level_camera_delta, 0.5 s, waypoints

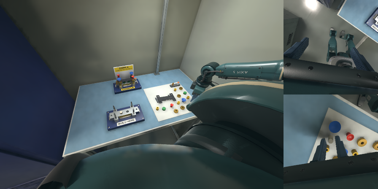R 327 447 398, 1 100 0, -58 1 -82, 24. L -332 142 20, 0 100 0, 82 0 57, 110. Base. Head -34 46. Camera 479, 0 71 70, 100 0 0

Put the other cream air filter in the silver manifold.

R499505500500500500476 L500500500 E501500
